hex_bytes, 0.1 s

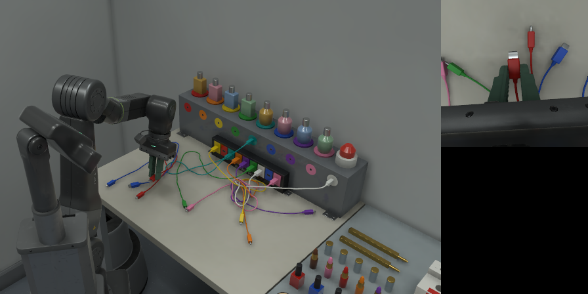R -188 990 1323, -12 97 -19, -84 0 54, 15. Base. Camera 1068, 1 55 83, 100 -2 0

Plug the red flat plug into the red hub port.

7BF7DE6F27D77FC8A6FFF800800800
